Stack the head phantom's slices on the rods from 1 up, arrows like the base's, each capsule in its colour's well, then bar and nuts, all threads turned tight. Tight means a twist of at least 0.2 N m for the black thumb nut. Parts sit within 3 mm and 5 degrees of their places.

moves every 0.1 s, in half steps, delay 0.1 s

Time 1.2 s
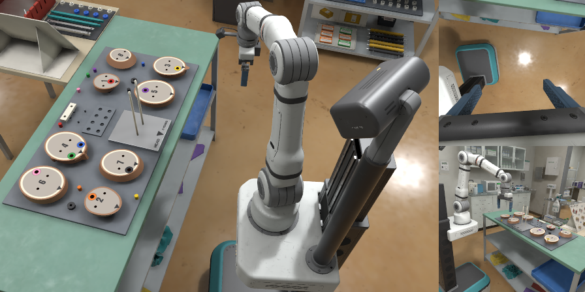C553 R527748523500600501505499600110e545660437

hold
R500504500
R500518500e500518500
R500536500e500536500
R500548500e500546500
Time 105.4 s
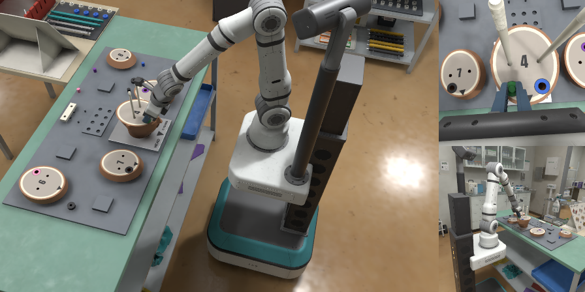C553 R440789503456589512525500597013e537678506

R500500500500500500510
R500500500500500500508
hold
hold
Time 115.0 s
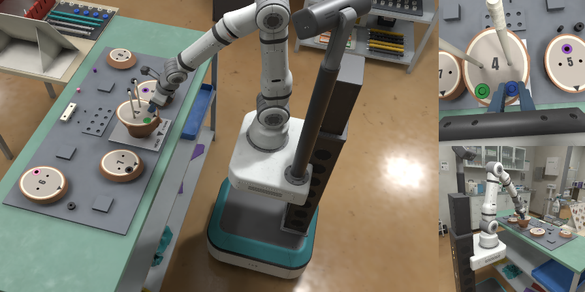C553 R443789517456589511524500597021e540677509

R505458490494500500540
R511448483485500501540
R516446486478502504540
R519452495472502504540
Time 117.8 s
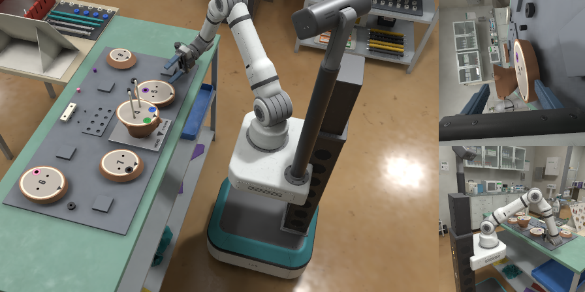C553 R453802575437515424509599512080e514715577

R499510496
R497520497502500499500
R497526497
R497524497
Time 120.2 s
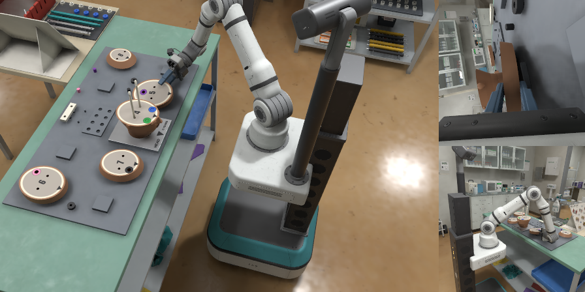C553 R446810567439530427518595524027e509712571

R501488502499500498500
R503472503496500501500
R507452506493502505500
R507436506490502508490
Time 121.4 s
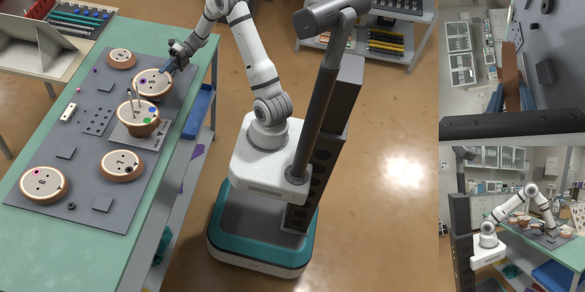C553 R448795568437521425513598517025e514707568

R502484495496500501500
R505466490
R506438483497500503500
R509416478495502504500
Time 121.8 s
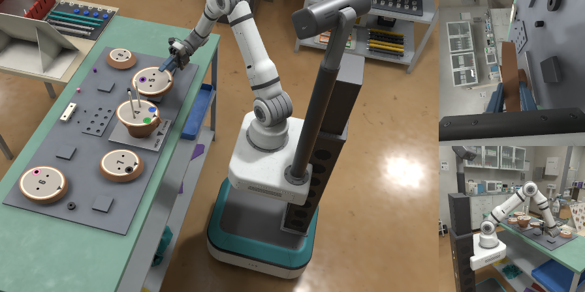C553 R448791567437521425513598516025e514705566

R511398472494502507500
R512392470494502507500
R511390466492502507500
R509392462492504507500
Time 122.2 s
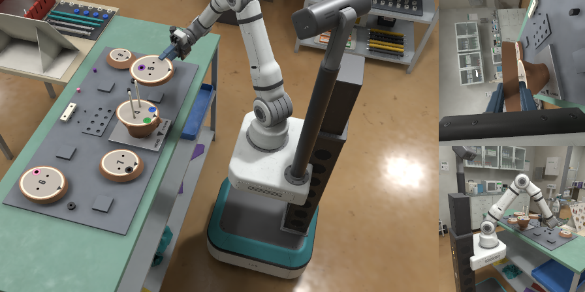C553 R450770561435517426510599513025e522693554

R507398455490504508500
R501408446490504508500
R491432435490504508500
R480456424490504508500
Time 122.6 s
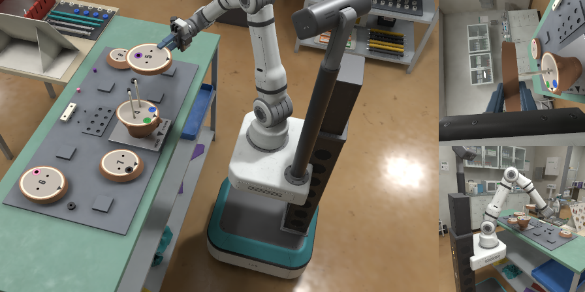C553 R451749550432509427506600507025e531684539

R469484411490504508500
R463504405492504507500
R461518412494502507500
R467524427496502506500
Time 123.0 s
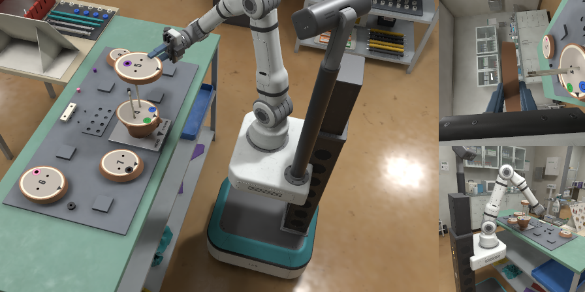C553 R444747531430502429501600502025e533681528

R478526453
R491522476497500503500
R498512494
R500504500
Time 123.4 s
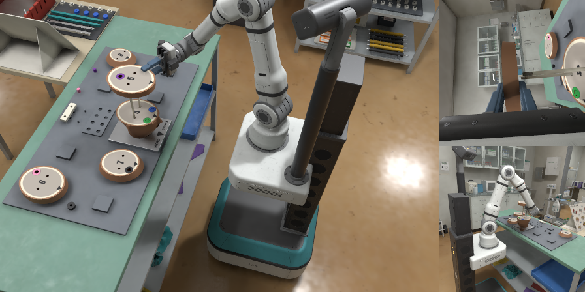C553 R439752522429499430499600500025e529681527

R500498500
hold
hold
R499502498
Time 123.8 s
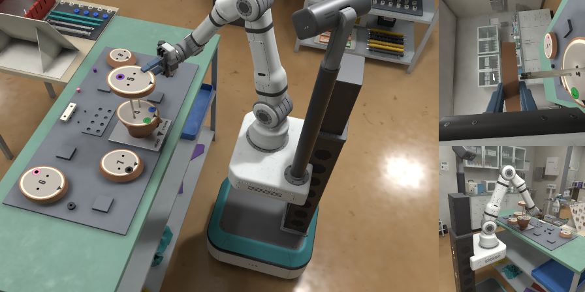C553 R439752523429500429499600500025e528682528

R499506498
R497510499
R500510500
R502508499
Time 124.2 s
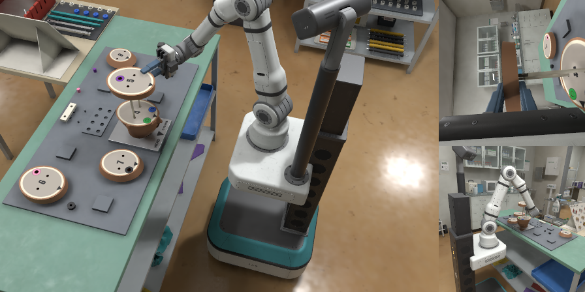C553 R439754522429500429499600500025e527682528

R502508499
R500508500
R500508500
R500508500
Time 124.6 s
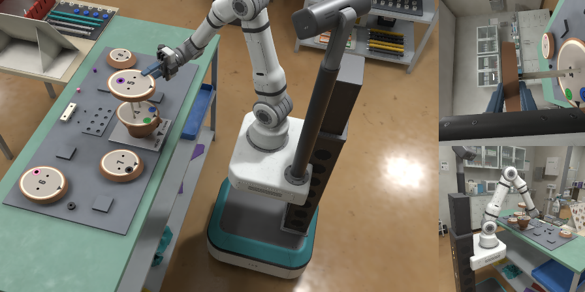C553 R439757522429500429499600500025e525683530

R502508499
R500508500
R500508500
R500508500
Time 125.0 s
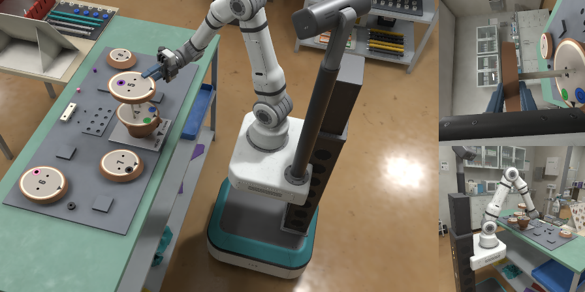C553 R439759522429500430499600500025e524684531

R502504499
hold
hold
hold
R500508500
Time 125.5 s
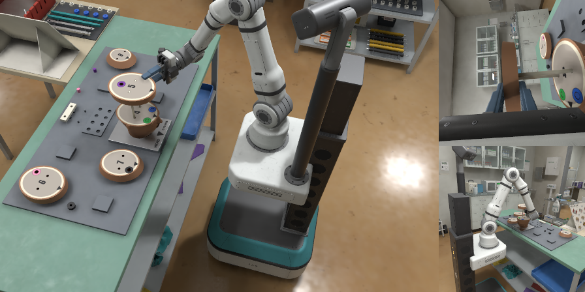C553 R439760522429500429499600500025e523684532

R500520500
R500540500
R502558499
R502566499
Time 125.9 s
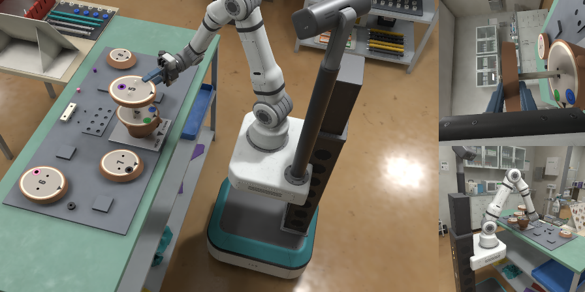C553 R439765522429499429499600500025e519686534

R500562500
R502546499500500500500
R502534499502500499500
R502524499502500499500
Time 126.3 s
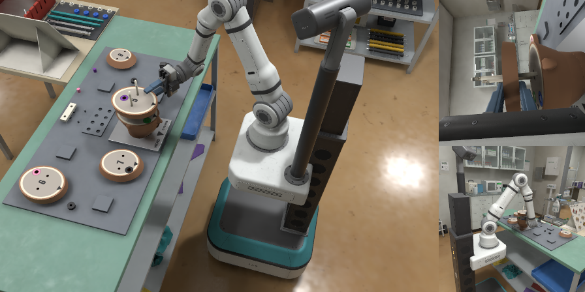C553 R439778522429500430499600501025e509693542

R500518500501500497500
R500510500
hold
R500498500499500503500
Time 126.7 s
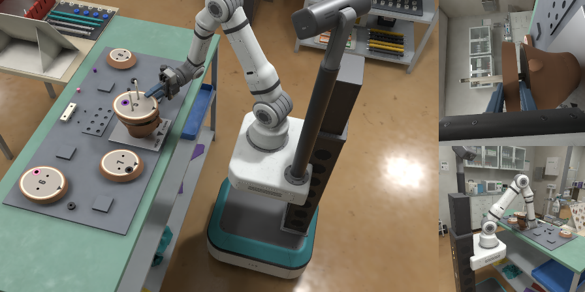C553 R439783522429503430501600503025e507695543

R500496500
R500498500500500500510
R500498500500500500505
hold
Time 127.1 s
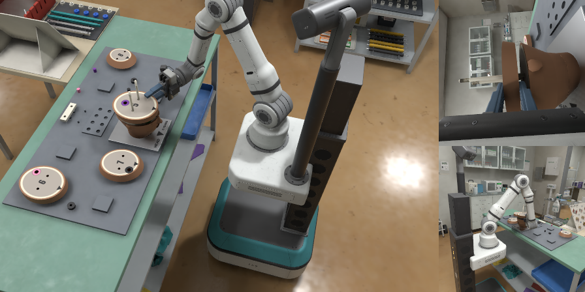C553 R439783522429504430502600504027e507695543

hold
R503496501
R509496507
R516494515
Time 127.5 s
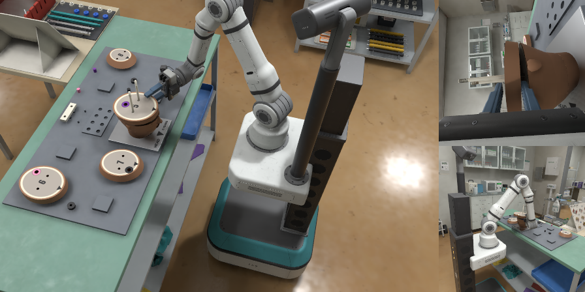C553 R439783522429504430502600504031e507695543

R524494525
R528492530
R528482530
R526472529500500500495
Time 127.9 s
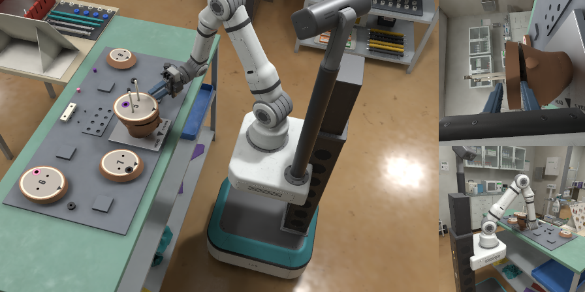C553 R443783527429504430502600503030e510694546

R512480527505500496500
R494492530511500490500
R473508536517498483500
R460522542524496478500
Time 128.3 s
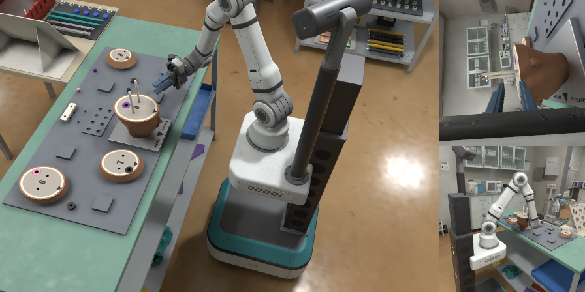C553 R445779533429509430505600507025e516691545

R453528547527496475500
R452528548529498474500
R452528550529498474500
R453528552528498472500
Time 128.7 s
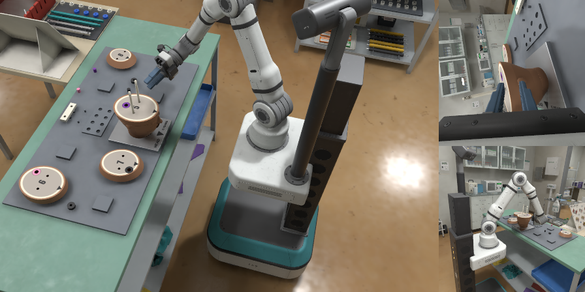C553 R436784542435534432522594526025e516691544

R453528552530498472500
R455526551531498474500
R455526551530496476500
R454526553530496476500
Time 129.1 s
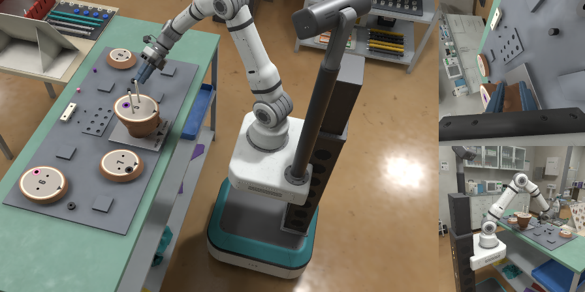C553 R426790554446560441539580545025e511693544

R454526553531498474500
R456524553531498474500
R456524553530498476500
R456524553530498476500
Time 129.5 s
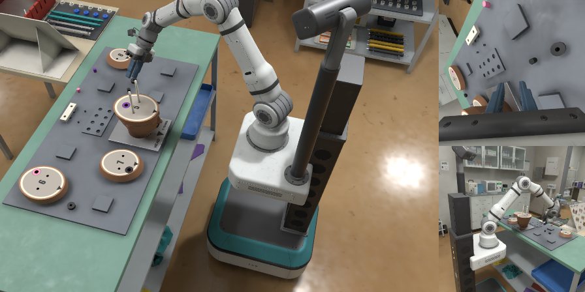C553 R417795565461580455551560562025e503699545

R456524553531496476500
R456522555531496476500
R456522555531498476500
R456520555531498476500
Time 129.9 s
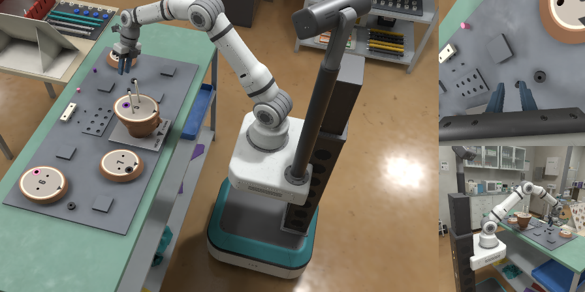C553 R407801577478594474558534574025e492708547

R457520552530496478500
R462518548527496481500
R475512535520498486500
R484506521514500491500
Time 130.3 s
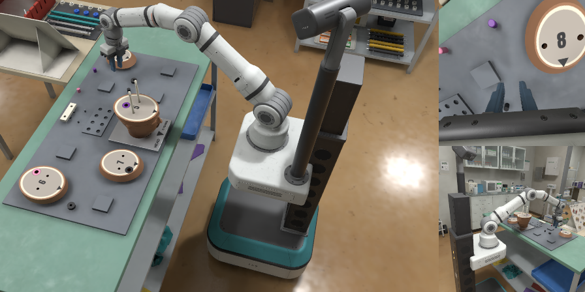C553 R398805588494600495560508579025e480722548

R493502509
hold
hold
hold
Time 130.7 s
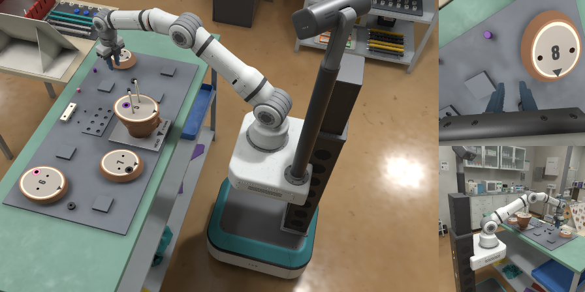C553 R396806591499600501561500579025e477726548

R500500500
B506500500
B516500500
B525500500
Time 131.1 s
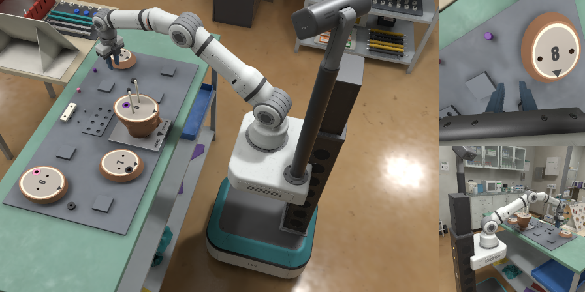C553 R395805591498600501561501579025e476726549

R498502501 B532500500
B537500500
B537500500
B533500500
